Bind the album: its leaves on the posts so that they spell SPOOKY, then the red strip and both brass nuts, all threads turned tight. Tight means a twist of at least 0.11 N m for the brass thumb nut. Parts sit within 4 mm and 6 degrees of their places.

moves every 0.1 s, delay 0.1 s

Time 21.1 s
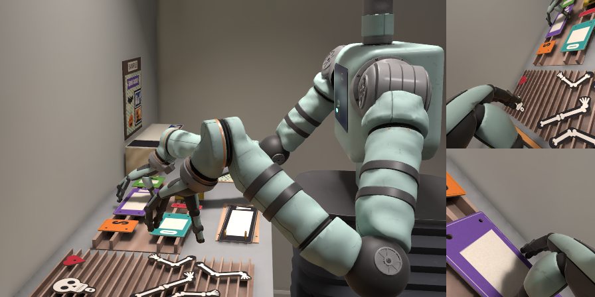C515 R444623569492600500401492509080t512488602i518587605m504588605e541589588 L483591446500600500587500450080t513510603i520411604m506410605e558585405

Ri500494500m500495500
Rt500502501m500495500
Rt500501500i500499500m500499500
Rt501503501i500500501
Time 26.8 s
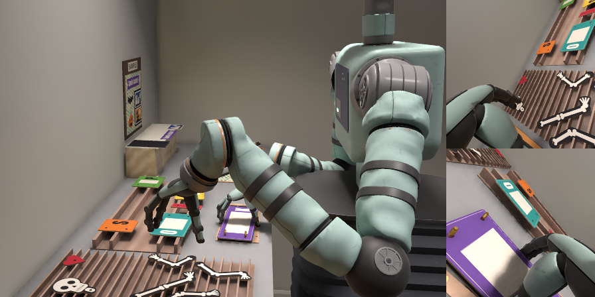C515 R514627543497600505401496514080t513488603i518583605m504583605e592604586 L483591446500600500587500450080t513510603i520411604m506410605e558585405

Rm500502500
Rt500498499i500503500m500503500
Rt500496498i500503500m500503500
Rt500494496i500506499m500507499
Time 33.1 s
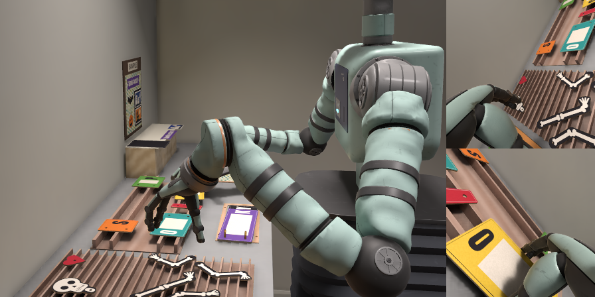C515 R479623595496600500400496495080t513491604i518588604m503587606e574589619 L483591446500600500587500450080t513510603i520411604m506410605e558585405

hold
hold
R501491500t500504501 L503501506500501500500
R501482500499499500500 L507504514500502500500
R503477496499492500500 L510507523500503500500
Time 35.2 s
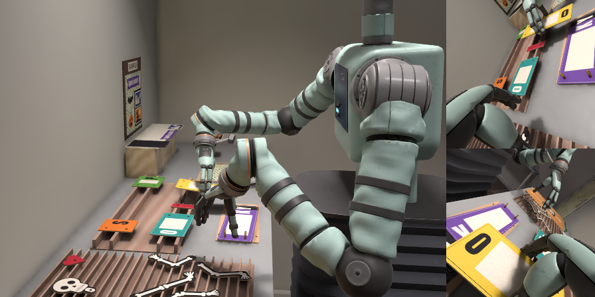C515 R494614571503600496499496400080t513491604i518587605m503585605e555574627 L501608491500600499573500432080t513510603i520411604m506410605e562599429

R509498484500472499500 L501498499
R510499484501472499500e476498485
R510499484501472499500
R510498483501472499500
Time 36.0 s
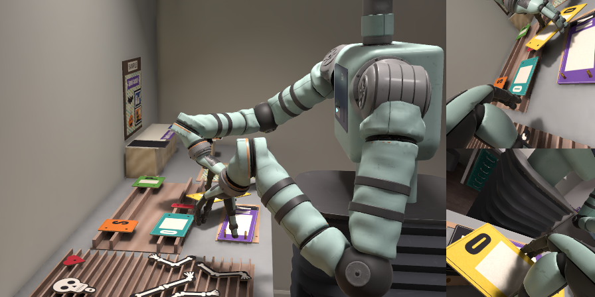C515 R502614558507600501576496435080t513491604i518587605m503585605e535570615 L501608491500600500573500432080t513510603i520411604m506410605e562599429

R511499483501472499500
R513503480501474499500
R514506478501478500500e489504475
R513507480500486500500
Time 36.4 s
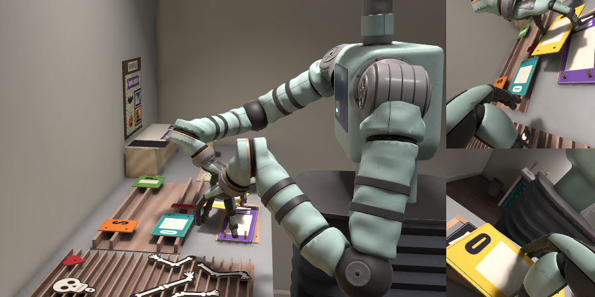C515 R507614550506600506596496473080t513491604i518587605m503585605e527567606 L501608491500600500573500432080t513510603i520411604m506410605e562599429

R510507484500494500500
R506504492
hold
hold
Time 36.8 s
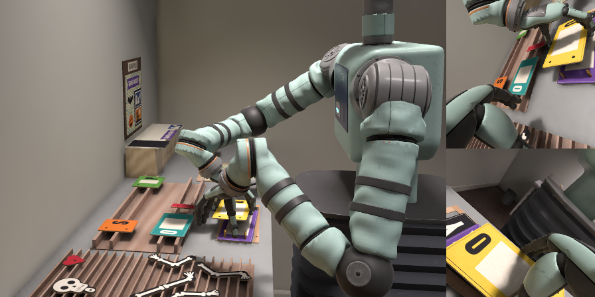C515 R511618543505600507599496486080t513491604i518587605m503585605e526570599 L501608491500600500573500432080t513510603i520411604m506410605e562599429

hold
hold
L502498500
hold
hold
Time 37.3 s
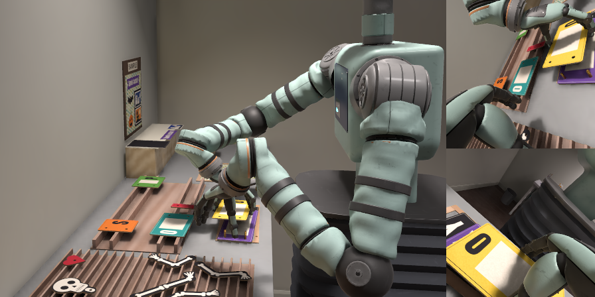C515 R511618543505600507599496486080t513491604i518587605m503585605e526570599 L501608491500600500573500432080t513510603i520411604m506410605e562599429

L501498500
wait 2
R503500498502500500500
R505501495504500500500
R506502492505499500500
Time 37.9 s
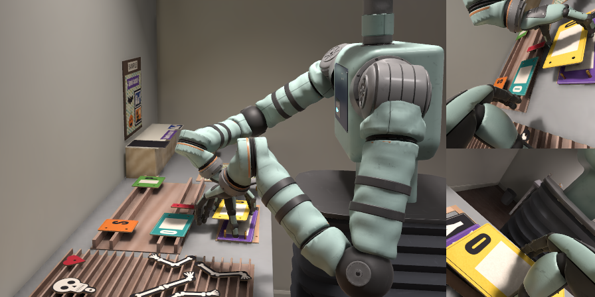C515 R511618543505600508599496486080t513491604i518587605m503585605e526570599 L501608491500600500573500432080t513510603i520411604m506410605e562599429

R508504491507499500500
R507504492506500500500
R505503495504500500500
R503503498
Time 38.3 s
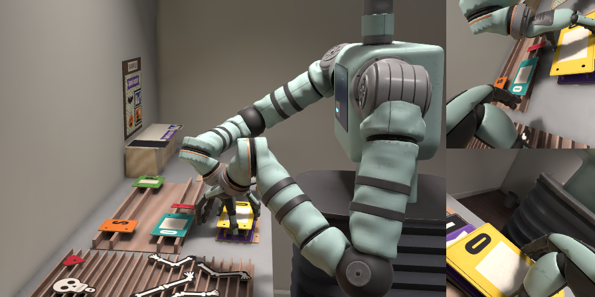C515 R514620540505598517599497486080t513491604i518587605m503585605e524570594 L501608491500600500573500432080t513510603i520411604m506410605e562599429

R501502500
R501502501
R501502500
R501501500
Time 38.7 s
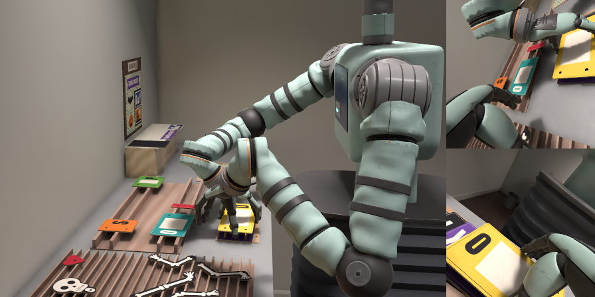C515 R514622539505598519599497486080t513491604i518587605m503585605e524571593 L501608491500600500573500432080t513510603i520411604m506410605e562599429

R501501500
hold
hold
hold
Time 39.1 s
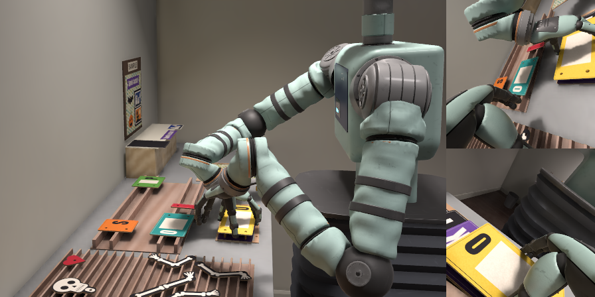C515 R514623539505598519599497486080t513491604i518587605m503585605e524571593 L501608491500600500573500432080t513510603i520411604m506410605e562599429

hold
R501502500
R501506501
R501507501
R501506500
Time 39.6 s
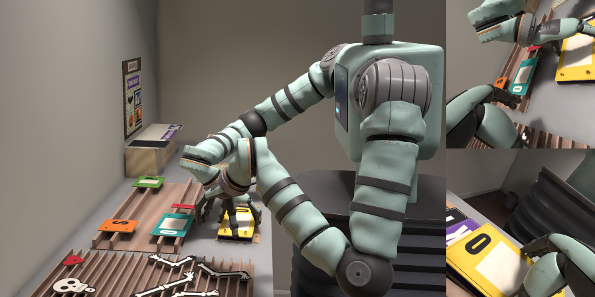C515 R514625539505598519599497486080t513491604i518587605m503585605e525572592 L501608491500600500573500432080t513510603i520411604m506410605e562599429

hold
hold
hold
hold
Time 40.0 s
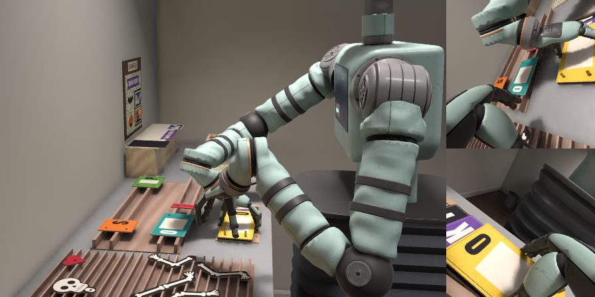C515 R514626539506598518599497486080t513491604i518587605m503585605e525574592 L501608491500600500573500432080t513510603i520411604m506410605e562599429

hold
hold
R500499501
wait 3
Rt499502501i500499500m500498500
Rt500499500i500499500m500499500
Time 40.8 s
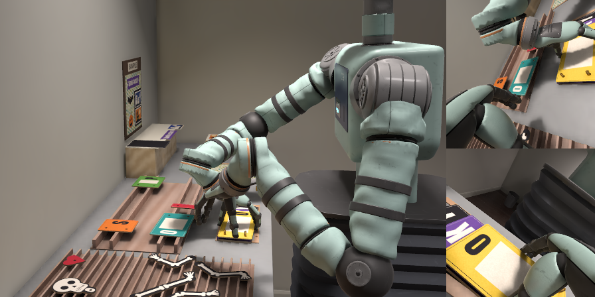C515 R514626539506598518599497486080t513491604i518587605m503585605e525573592 L501608491500600500573500432080t513510603i520411604m506410605e562599429

Ri500501500m500501500
Rt500499500i500502500m500502500
Rt500499499i500503499m500503500
Rt500497499i500503499m500503500
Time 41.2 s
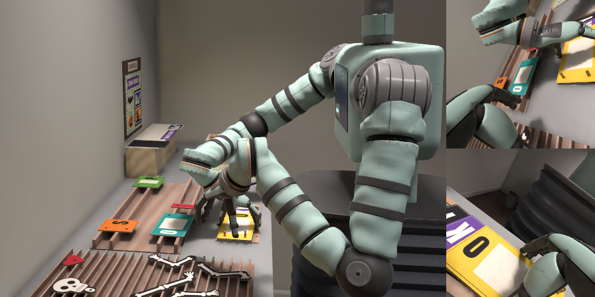C515 R514626539505598518599497486080t512490603i518588605m503586605e525573592 L501608491500600500573500432080t513510603i520411604m506410605e562599429

Rt500494498i500506497m500507498
Rt500496498i500504497
Ri500503498
Rt500501500
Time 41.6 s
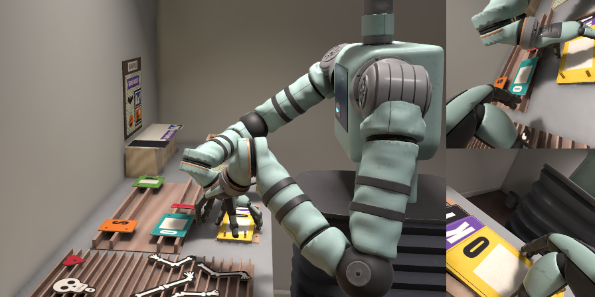C515 R514626539505598519599497486080t512485601i518591604m503592604e525573592 L501608491500600500573500432080t513510603i520411604m506410605e562599429

hold
hold
hold
hold
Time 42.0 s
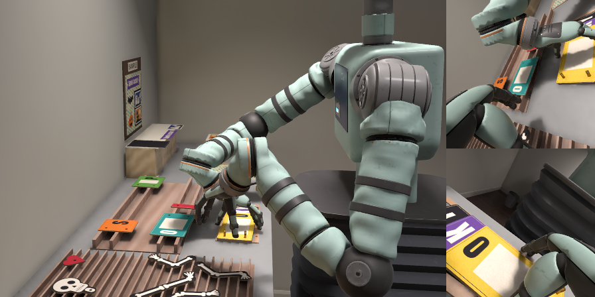C515 R514626539505598519599497486080t512486602i518590604m503594603e525573592 L501608491500600500573500432080t513510603i520411604m506410605e562599429

hold
hold
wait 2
R501492500t501496498i500508496m501504498 Lt500495501i500508501m500506500
R501483500500501500500 Lt500489501i500514501m500511500
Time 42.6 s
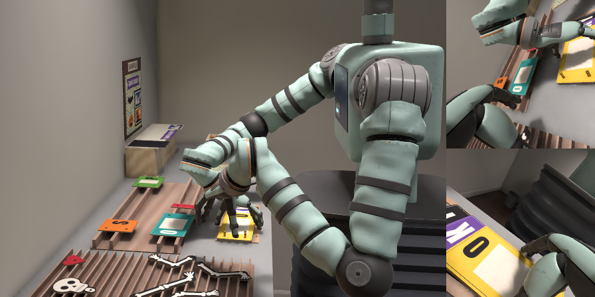C515 R514626539505598519599497486080t512486601i518590604m503594603e525573592 L501608491500600500573500432080t513510603i520411604m506410605e562599429

R500473500500503500500i500507496m500503498e493487508 Lt500488501i500513500m500512500
R498467500500507500500i500505497 Lt500488500i500511500m500512500
R493475499499517500500i500504497 Lt500489500i500512500m500512500
R488488498498526501500 Lt500488500i500511500m500512500
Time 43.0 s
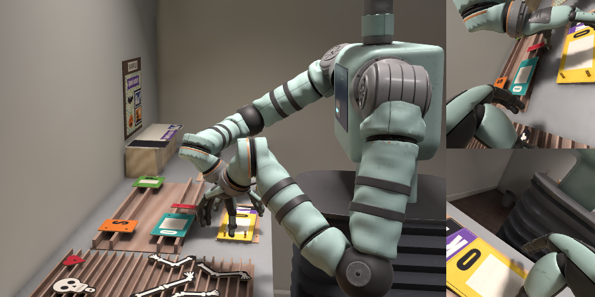C515 R514616539506598518598498481080t513482599i518595602m503598601e522568595 L501608491500600500573500432059t513497605i520427605m506424605e562599429

R487496498498530501500 Lt500489500i500505500m500510500
R487499499498530500500 Lt500496500i500503500m500505500
R487500498498530501500e515513510 Lt500497500m500503500
R487500498499530502500e517514509 Lt500498500i500502500
